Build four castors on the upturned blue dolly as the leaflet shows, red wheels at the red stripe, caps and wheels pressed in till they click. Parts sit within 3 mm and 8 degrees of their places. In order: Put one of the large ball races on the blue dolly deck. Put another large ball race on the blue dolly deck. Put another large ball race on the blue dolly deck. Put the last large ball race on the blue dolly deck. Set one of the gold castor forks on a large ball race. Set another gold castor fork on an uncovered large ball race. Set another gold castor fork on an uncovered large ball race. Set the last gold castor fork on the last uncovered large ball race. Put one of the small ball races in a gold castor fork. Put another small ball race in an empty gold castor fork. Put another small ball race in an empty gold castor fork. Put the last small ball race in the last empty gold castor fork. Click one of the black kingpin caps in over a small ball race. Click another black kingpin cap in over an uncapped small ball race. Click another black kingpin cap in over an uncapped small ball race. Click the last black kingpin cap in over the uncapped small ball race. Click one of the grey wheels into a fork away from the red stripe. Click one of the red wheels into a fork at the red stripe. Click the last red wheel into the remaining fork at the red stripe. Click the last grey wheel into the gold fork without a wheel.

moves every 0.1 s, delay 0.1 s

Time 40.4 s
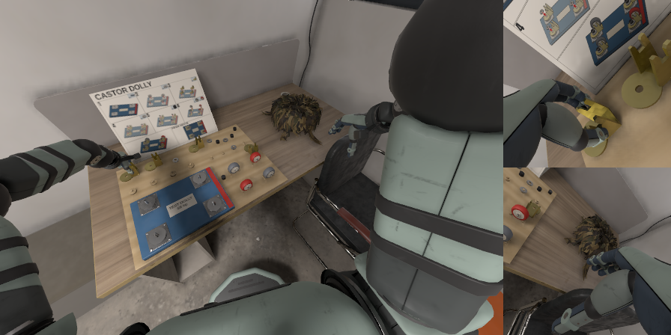C552 R565585339501600500478500597080t513490603i518589604m503590605r489590602e532507273 L373637354500600501555500416029t513481604i519440605m505440605r492466553e396554272

L500490499r500500498
L502482498r500500498
L512480489
L524482478r500500498
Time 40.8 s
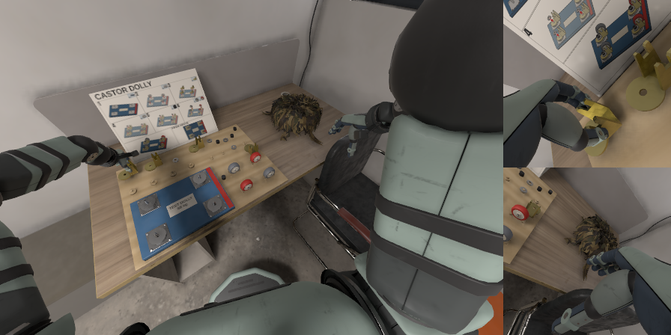C552 R565585338501600500478500597080t513490603i518589604m503590605r489590602e532507273 L374633353500600501555501417029t513481604i520440605m505440605r492466551e396551271

L532484471
L535487469
L537489468r500499498e496485483
L537490468
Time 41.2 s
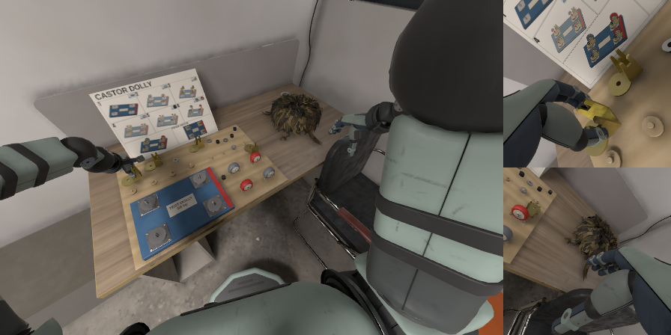C552 R565585338501600500478500597080t513490603i518589604m503590605r489590602e532507273 L388627341500600501555501416029t513481604i520440605m505440605r492466549e393542263

L537490467
L536489468
L533490471r500499499
L529492475
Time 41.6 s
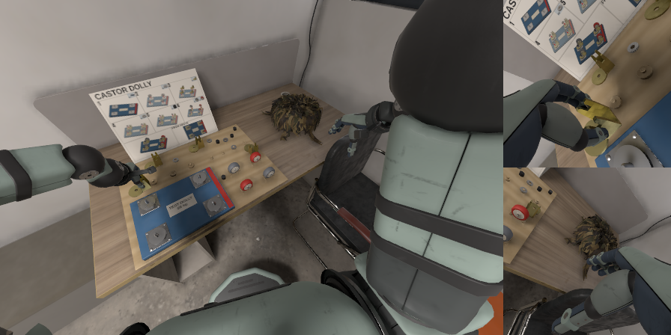C552 R565585339501600500478500597080t513490603i518589604m503590605r489590602e532507273 L405623326500600501555501416029t513481604i520440605m505440605r492465547e394534256

L522494481499501500500
L515495486
L508497493
hold
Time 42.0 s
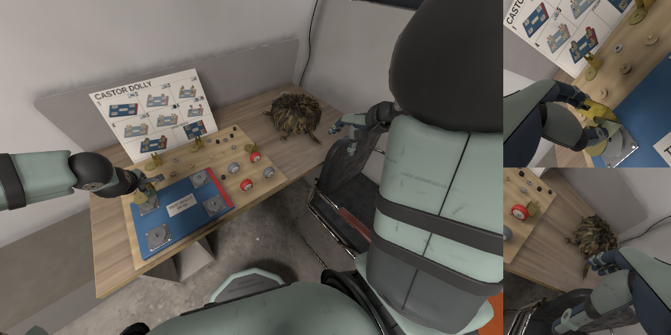C552 R565585339501600500478500597080t513490603i518589604m503590605r489590602e532507273 L411621320500600501554501416029t513481604i520440605m505440605r492464547e396531256

L501499499
hold
L501499499
L502503499500501501500
L503507500
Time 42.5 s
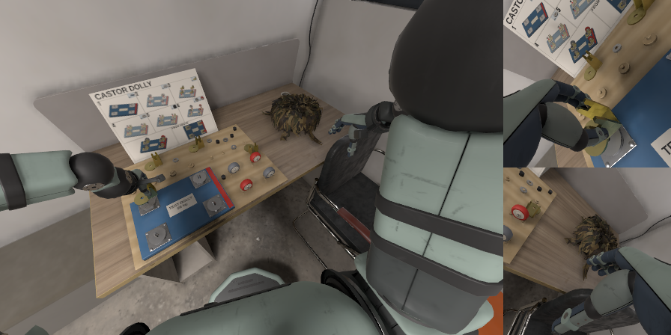C552 R565585339501600500478500597080t513490603i518589604m503590605r489590602e532507273 L412622320499600501554501416029t513481604i520440605m505440605r492464547e396530256

L502509500499501501500
L500509499
L500510498
L500510498
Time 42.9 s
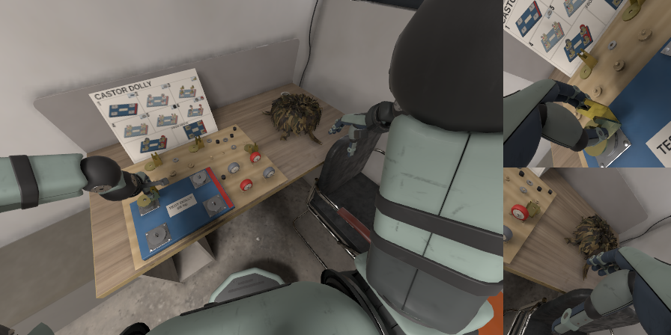C552 R565585339501600500478500597080t513490603i518589604m503590605r489590602e532507273 L412625320498600500553500415029t513481604i520440605m505440605r492464547e397532258

L499509499
L499508498
hold
L500500499
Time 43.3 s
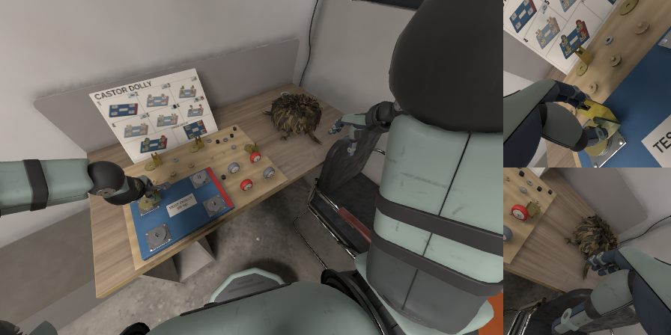C552 R565585339501600500478500597080t513490603i518589604m503590605r489590602e532507273 L412630320499600500553500415029t513481604i520440605m505440605r492464547e397534260

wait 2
Lt501484496i500508498m500508497
L501499499t499500500i500501500m500501500
Lt500501500i500499500m500499500
hold
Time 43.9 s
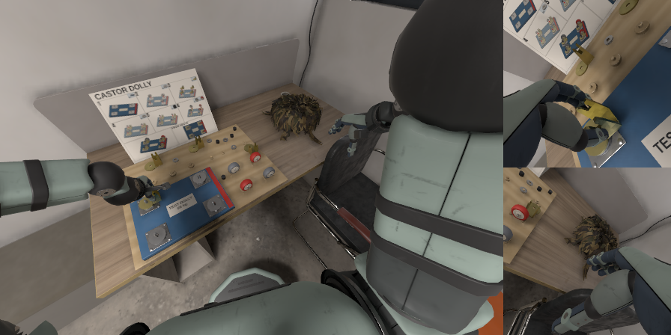C552 R565585339501600500478500597080t513490603i518589604m503590605r489590602e532507273 L412630320499600500553500415032t512483605i520439605m506439605r492464547e396534261

Lt501500500i500499500m500499500
Li500499500m500499500
Lt500504500i499495500m500495500
L500498499t500508499i500493500m500493500r500501504
L500491499t500506500m500495500r500502505
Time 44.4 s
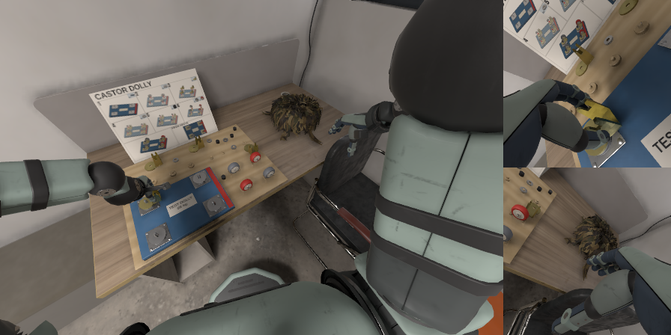C552 R565585339501600500478500597080t513490603i518589604m503590605r489590602e532507273 L412630320499600500553500415038t512486605i520435605m506435606r492464547e396534261

L500481500t500502500i500498500m500499500r500502506
L500468502i500501500r500501505e499488485
L499460505i500501500
L494461515t500499500
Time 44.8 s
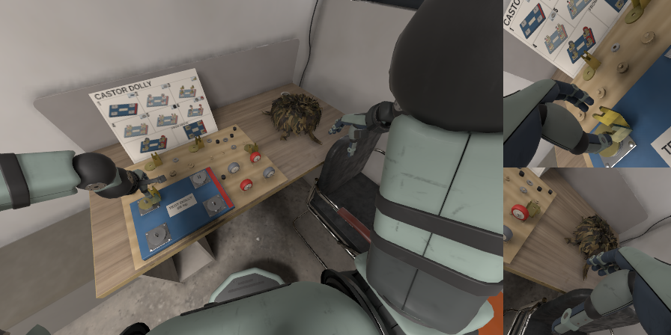C552 R565585339501600500478500597080t513490603i518589604m503590605r489590602e532507273 L411617321499600500553501415045t512490604i520432605m506432606r492467554e396529255

L490468527t500501500i500498500m500498500r500500501
L486486538501500500500t500502500i500497500m500497500
L484504544
L483516544t500502500
